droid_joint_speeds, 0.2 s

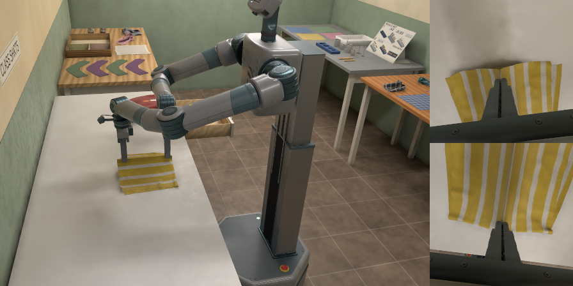R joints 64 22 -87 113 66 -93 90, 475 -33 860, 0 0 -100, 0 -100 0, 2. L joints 73 6 -88 68 74 -84 -116, 668 -32 860, 0 0 -100, 1 -100 0, 2. Torso joints 774. Base. Camera 679 1534 1805, -23 -84 -49, -97 24 4

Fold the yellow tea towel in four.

[0.11, 0.00, 0.03, 0.06, 0.13, -0.05, 0.06, 1.00, 0.07, 0.02, 0.04, 0.07, 0.05, -0.08, 0.03, 1.00, 0.007, 0.000, 0.000, 0.00]
